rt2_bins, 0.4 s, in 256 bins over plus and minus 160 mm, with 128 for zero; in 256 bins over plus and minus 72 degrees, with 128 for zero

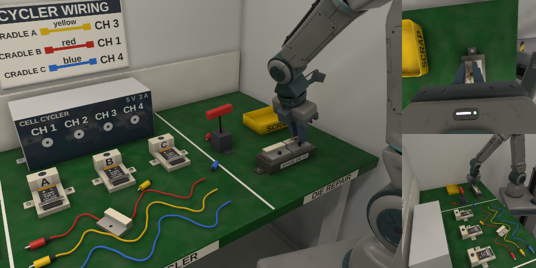R 444 -12 53, 11 -32 -94, -95 -31 0, 16. Camera -254 433 489, 85 -21 -47, -25 -97 -2

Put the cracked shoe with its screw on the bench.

0 127 132 147 128 128 132 255
